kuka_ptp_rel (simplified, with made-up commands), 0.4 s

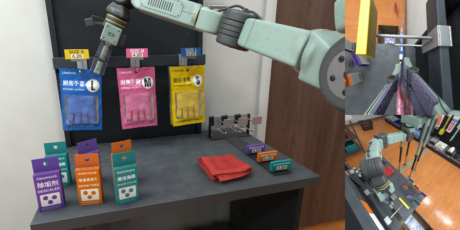R joints 12 102 -75 58 101 -85 149, 869 289 1004, 17 40 -90, 98 -19 10, 1. Torso joints 603. Base. Camera 48 404 1056, 88 -41 -26, -43 -90 -2

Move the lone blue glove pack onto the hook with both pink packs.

PTP_REL {A1 -0.70, A2 -0.21, A3 1.34, A4 -1.27, A5 2.57, A6 -3.34, A7 1.39}
GRIP(0.0)
